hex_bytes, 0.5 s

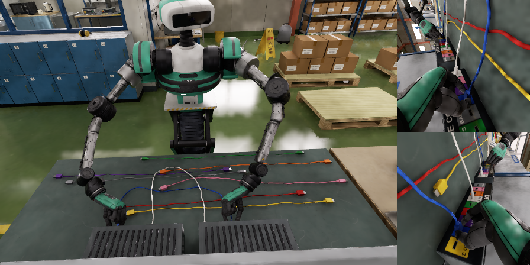R -334 748 437, 3 71 -70, 100 2 7, 4, tips 19 35 124, 17 61 125, 6 46 63, -10 44 56, -22 42 51. L 100 752 456, -2 63 -78, 100 -2 -4, 3, tips 16 -35 124, 16 -62 125, 7 -45 62, -10 -43 56, -22 -42 51. Base. Camera 795, -2 59 81, 100 3 0

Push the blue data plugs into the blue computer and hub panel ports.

80F8047F4800800800FAF80A7148507E590085B8008008008008008008008008007DD8107F77C87F9863FFF81D75E7A38288AC799800800800800800800800800800800800800
